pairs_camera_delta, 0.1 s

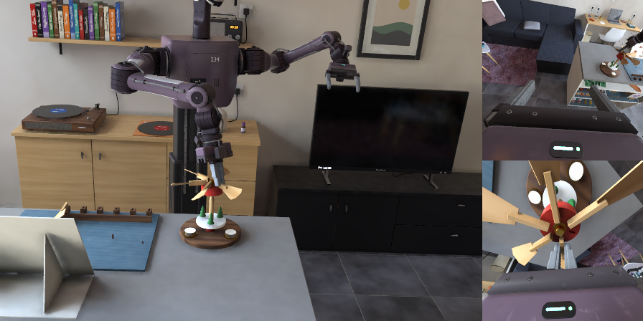R -69 69 1613, 17 98 8, 77 -19 61, 7. L 423 -302 2062, -4 80 -60, -99 -9 -6, 110. Base. Camera 855, 5 -93 -36

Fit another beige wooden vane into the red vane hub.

R: position x=-3 y=+1 z=-2 rotation rx=-0.3 ry=+6.0 rz=+2.4 grip=-7 | L: position x=+0 y=+0 z=+0 | base forward=+0 left=+0 turn_left=+0.0
